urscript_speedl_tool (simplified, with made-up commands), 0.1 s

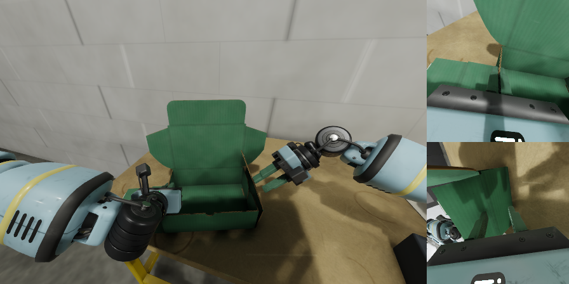R 146 332 312, -75 66 -4, 66 75 5, 45. L -138 358 322, -1 49 87, 100 0 1, 2. Base. Camera 1197, 0 51 86, 100 0 0

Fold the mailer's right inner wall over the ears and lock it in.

right: speedl(in_tool([0.000, -0.063, 0.049, -0.57, 0.01, -0.01]), a=5)
right: rq_move(150)
left: speedl(in_tool([0.000, 0.000, 0.000, 0.00, 0.00, 0.00]), a=5)
left: rq_move(254)
set_base([0.000, 0.000, 0.00])
